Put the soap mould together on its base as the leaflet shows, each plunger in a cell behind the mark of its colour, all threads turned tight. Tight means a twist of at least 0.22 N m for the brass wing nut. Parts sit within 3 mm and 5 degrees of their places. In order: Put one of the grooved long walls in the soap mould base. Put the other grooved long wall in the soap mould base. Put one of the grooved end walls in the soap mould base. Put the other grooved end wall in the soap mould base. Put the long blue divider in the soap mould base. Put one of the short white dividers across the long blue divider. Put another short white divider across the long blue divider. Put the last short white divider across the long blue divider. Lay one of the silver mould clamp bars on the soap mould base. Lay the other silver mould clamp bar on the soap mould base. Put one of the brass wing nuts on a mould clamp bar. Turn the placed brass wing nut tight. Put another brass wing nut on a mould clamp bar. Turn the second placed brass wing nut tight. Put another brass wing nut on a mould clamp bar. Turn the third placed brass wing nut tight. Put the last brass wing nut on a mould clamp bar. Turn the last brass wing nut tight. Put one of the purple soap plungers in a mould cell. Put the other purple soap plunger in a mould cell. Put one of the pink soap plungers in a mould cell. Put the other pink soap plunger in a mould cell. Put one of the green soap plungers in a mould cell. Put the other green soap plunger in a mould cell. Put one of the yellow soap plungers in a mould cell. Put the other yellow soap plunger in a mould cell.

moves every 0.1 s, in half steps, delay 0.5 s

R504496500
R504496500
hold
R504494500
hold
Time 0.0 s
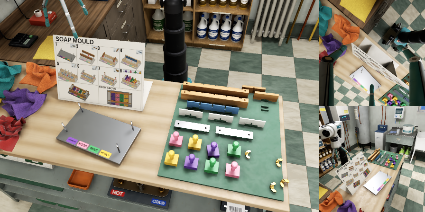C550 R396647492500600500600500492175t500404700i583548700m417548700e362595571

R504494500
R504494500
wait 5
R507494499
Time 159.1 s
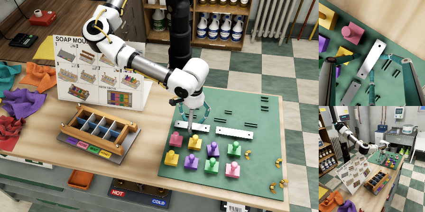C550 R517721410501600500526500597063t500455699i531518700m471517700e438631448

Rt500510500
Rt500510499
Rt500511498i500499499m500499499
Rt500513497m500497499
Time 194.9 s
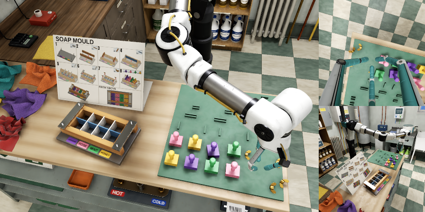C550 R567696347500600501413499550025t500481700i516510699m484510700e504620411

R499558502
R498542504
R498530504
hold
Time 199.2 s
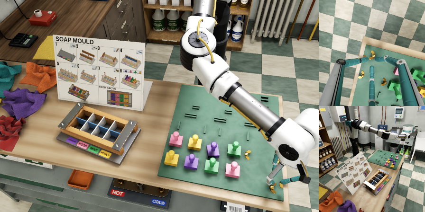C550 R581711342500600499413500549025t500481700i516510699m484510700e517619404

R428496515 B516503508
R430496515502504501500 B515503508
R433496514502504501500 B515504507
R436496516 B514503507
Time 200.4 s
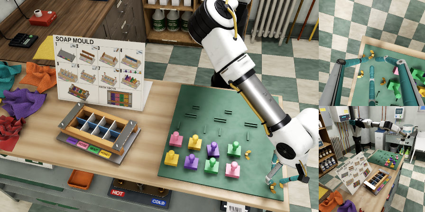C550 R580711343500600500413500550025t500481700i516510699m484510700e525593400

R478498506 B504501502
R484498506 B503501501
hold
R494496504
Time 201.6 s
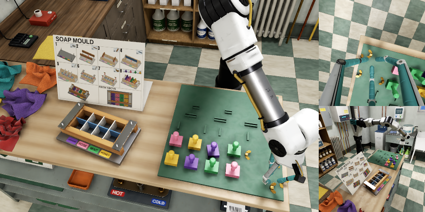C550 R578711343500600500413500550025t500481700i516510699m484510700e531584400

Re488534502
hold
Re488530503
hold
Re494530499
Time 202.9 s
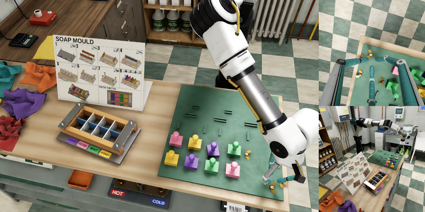C550 R577711343500600500413500550025t500481700i516510699m484510700e526591401

hold
hold
hold
hold
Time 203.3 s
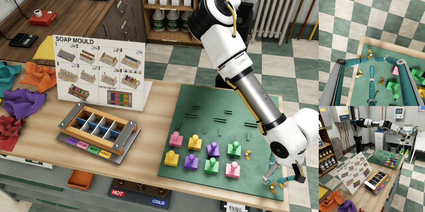C550 R578711343500600500413500550025t500481700i516510699m484510700e525593402

R500498500500488500500
R502500496500476500500
R501506492500464500500
R500514489500460500500
R500526491500466500500
R500534496
R500532500498488499500
R499524502
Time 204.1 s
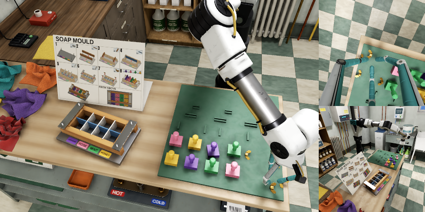C550 R578711343500600500411500545025t500481700i516510699m484510700e525593402

R498512504
hold
R500500504
hold
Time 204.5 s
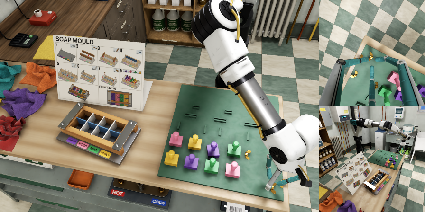C550 R578715341500600501404500528025t500481700i516510699m484510700e528595400

hold
hold
hold
hold
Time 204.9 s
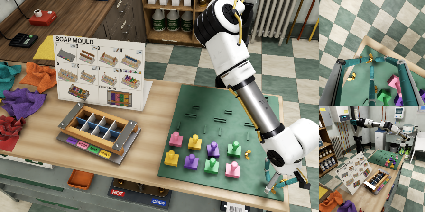C550 R578718340500600500403500526025t500481700i516510699m484510700e529596400

R501496503
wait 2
R500502504499496502500
R498508504501492503500
R498516504
R497520503
R491516505500498500500
R484510506
R479500508
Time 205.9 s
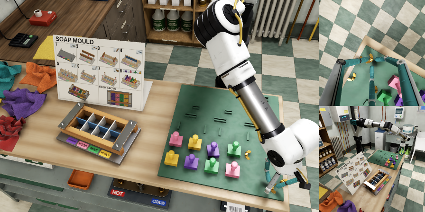C550 R578718340500600500403500525025t500481700i516510699m484510700e529597400

R476494509
R478490510
R479486508
R482484507
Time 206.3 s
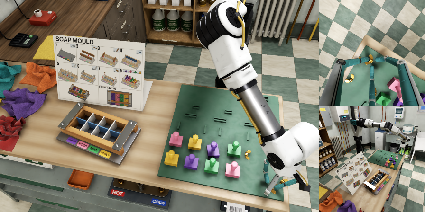C550 R578722340499600500402499522025t500481700i516510699m484510700e531598399

R482480507
R491474505
R500472504
R513478501
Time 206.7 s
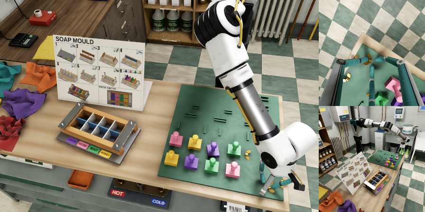C550 R574722341500600500402499522025t500481700i516510699m484510700e529597400

R518486499
hold
hold
R503496503
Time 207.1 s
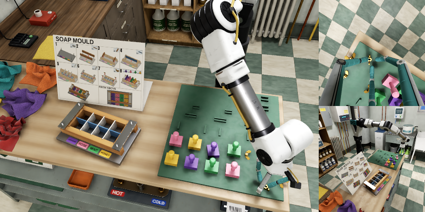C550 R571719342500600500402500522025t500481700i516510699m484510700e527594401

hold
hold
R501496503500486500500
R501496503500472500500
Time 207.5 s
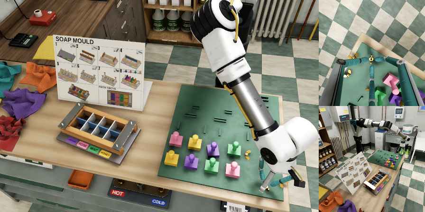C550 R574717341500600500402500522025t500481700i516510699m484510700e527594401

R499498502500448500500
R499502502498434499500
R499510502498438499500
R498516504500452500500
R498522504500472500500
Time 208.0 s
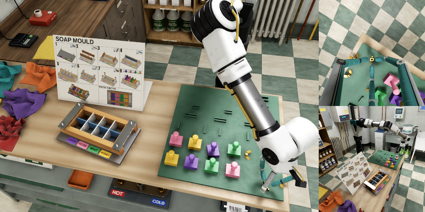C550 R574717341500600500402500521025t500481700i516510699m484510700e527594401

R500524504
R500520504
R500514504
hold
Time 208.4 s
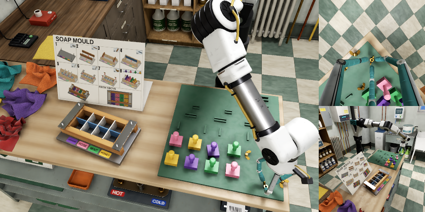C550 R574718341500600500400500490025t500481700i516510699m484510700e527595401

hold
hold
hold
Rt500508500i494497501m507496500
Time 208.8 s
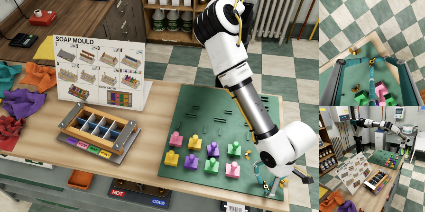C550 R574722341500600500402500478025t500481700i516510699m484510700e529596400

hold
Ri493496501m507496500
Rt500504499i494496499m505496499
Rt500505499i492494498m508494498
Rt500507498i491492497m509492497
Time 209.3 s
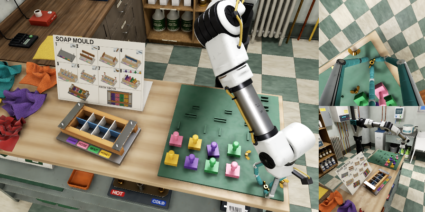C550 R574723341500600500402500478025t500481700i516510699m484510700e529597400

Rt500509497i490491496m510492496
Rt500511496i489491495m511492495
Rt500513496
hold
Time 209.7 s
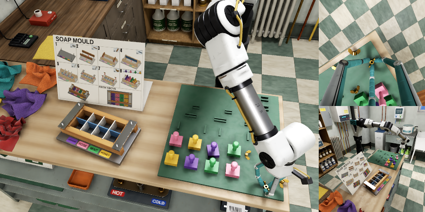C550 R574723341500600500402500478012t500487700i511507701m490507701e529597400

hold
R499490502
R499482502
R499466502
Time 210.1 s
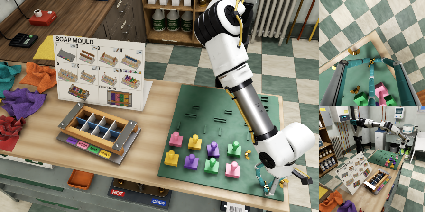C550 R574723341500600500402500478010t500487700i510506701m491505700e529597400

R500452504
R500434504
R500420504
R498412504e474480515
R493410506e470482518
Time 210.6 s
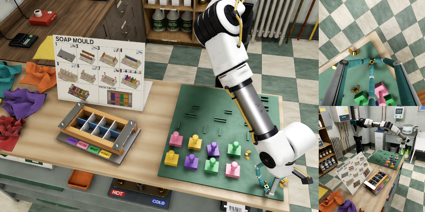C550 R574722341500600500402500478010t500488700i510506701m491505700e529596400

R480416511500502500500
R462426518500504500500
R433444528502506501500
R408458536503508499500
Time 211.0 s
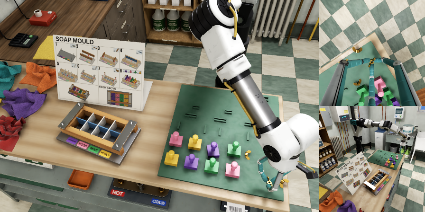C550 R574712341500600500402500478010t500488700i510506701m491505700e526593402

R380476546503510499500e434458556
R361486553500512500500e427460567
R351492557500514500500
R347496562500514500500
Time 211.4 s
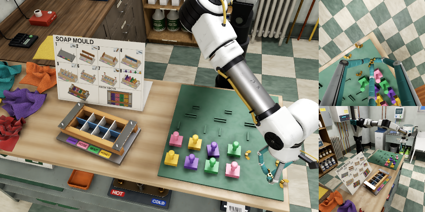C550 R571699342500600499402500479010t500488700i510506701m491505700e519588406

R345498561500514500500
R345498561500514500500
R344498559502514501500e444490574
R346498559502514501500e442504577
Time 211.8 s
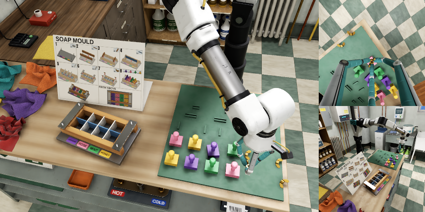C550 R552696349500600500401500485010t500488700i510506701m491505700e509581414

R346498559501514498500e447506577
R346498559500514500500e452510575
R346498559500514500500e456516570
R347498560502514501500e460524568
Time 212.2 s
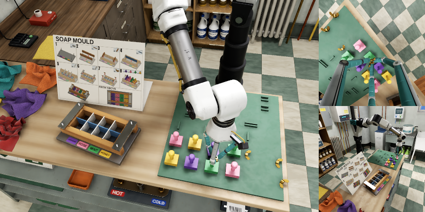C550 R527695358500600499400500492010t500488700i510506701m491505700e498574427

R347498560502514501500
R348498558499516502500
R348498558499514502500
R348498558499514502500
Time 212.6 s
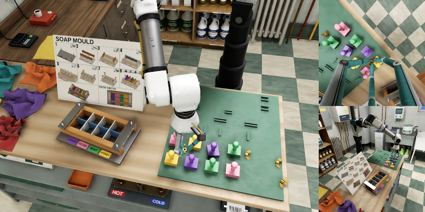C550 R502695367500600500400500500010t500488700i510506701m491505700e489573441

R348498558500514500500
R347498560499514502500
R347498560501514503500
R347498560501514503500
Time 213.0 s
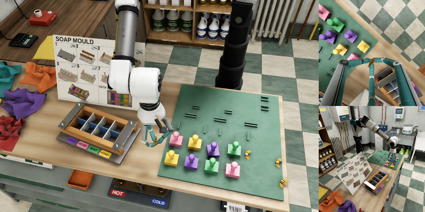C550 R478696376500600500400500508010t500488700i510506701m491505700e483575453

R348496558501514503500
R351496557499514502500
R361496555499514502500
R368498552499512502500
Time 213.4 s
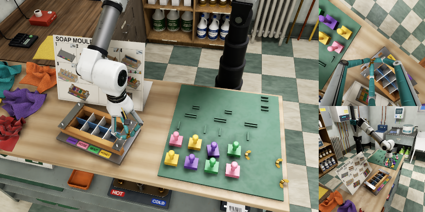C550 R453696385501600500401501516010t500488700i510506701m491505700e479580462

R391498546502510501500
R420500537502508501500
R447500531502508501500
R470494520501504503500e535576435
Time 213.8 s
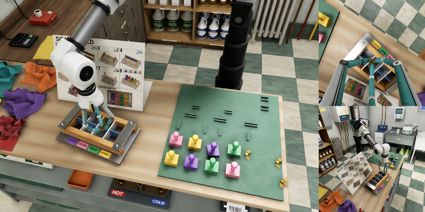C550 R428696394500600500403500524010t500488700i510506701m491505700e477588465

R488490512e527554448
Re518532469
hold
R512494507499500502500
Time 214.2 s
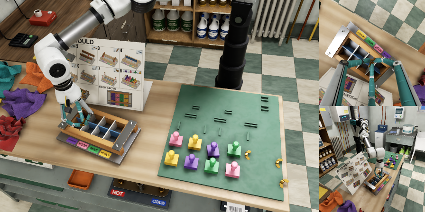C550 R410696401501600500404501529010t500488700i510506701m491505700e479602458

hold
hold
hold
hold
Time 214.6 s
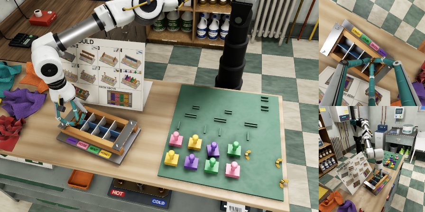C550 R406696402501600500405500530010t500488700i510506701m491505700e482610451

hold
hold
R512494507e507518488
Re503516493
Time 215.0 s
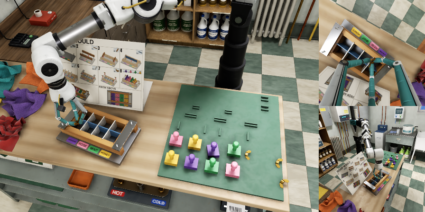C550 R406696402500600500405500530010t500488700i510506701m491505700e481609452

Re499514497
Re497512501
Re497514501
Re498520499
R513494506e500528496
Re503532493
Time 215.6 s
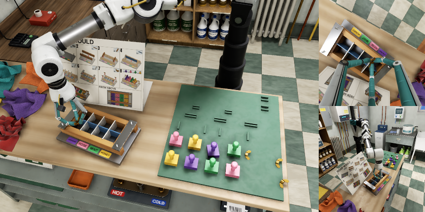C550 R406696402500600500405500530010t500488700i510506701m491505700e481609453

Re506532492
Re507532490
Re508536486
R511498505e510544482
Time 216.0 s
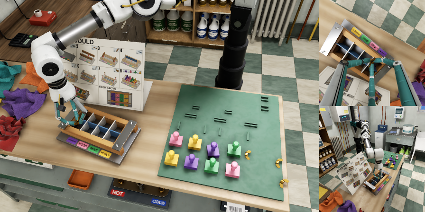C550 R406696402500600500405500530010t500488700i510506701m491505700e480608455

Re508548482
Re508546482
R508498506e508540482
hold
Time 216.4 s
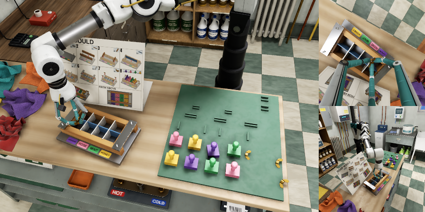C550 R406695402500600500405500530010t500488700i510506701m491505700e479610456

hold
hold
hold
hold
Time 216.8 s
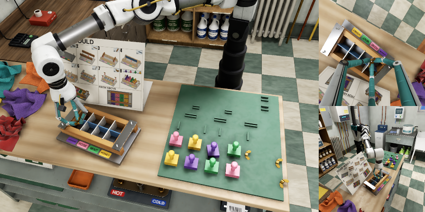C550 R406696402500600500405500530010t500488700i510506701m491505700e480613456

hold
R512496503
R515496500 B500500498
R518496493500498500500 B499500496
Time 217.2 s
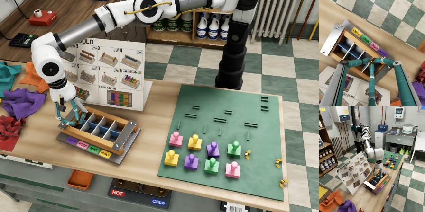C550 R406696402500600500405500530010t500488700i510506701m491505700e480615456

R525498487 B498501494
R532498477500496500500 B497501492
R540496469500494500500 B497501489
R544494460499494502500 B497501487
R550498450498492499500 B496501485
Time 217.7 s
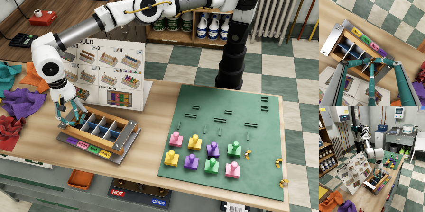C550 R406696402500600500405500530010t500488700i510506701m491505700e480614456

R557498444498492499500 B495501483
R560498437498490499500 B495502482
R564498432500490500500 B495502481
R571496426500490500500 B494502479
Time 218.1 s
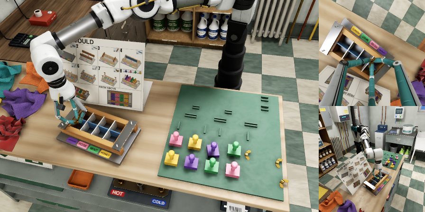C550 R405696404500600500405500531010t500488700i510506701m491505700e478612459

R573496423500490500500 B494502478
R574498419500488500500 B493502477
R578498416500488500500 B493502476
R579498414498488499500 B493502476
